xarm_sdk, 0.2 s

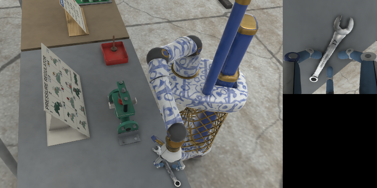R 107 566 9, -1 1 -100, -85 -52 0, 46, tips 0 -31 133, 27 15 132, -27 16 132. Base. Camera 221 1095 1063, 4 -65 -76, -99 -14 7
arm.set_servo_cartesian([107.5, 566.0, 8.6, 179.8, 0.8, -58.5])
arm.set_gripper_position(275)
arm.move_thumb(0.0, -31.1, 132.7)
arm.move_index(26.8, 15.4, 132.4)
arm.move_middle(-26.9, 15.5, 132.4)
base.move(0.0, 0.0, 0.0)

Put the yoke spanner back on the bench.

arm.set_servo_cartesian([107.9, 566.4, 9.4, 179.7, 0.8, -58.6])
arm.set_gripper_position(277)
arm.move_thumb(0.0, -30.9, 132.6)
arm.move_index(27.7, 15.7, 132.7)
arm.move_middle(-27.9, 16.2, 133.0)
base.move(0.1, -0.1, 0.0)
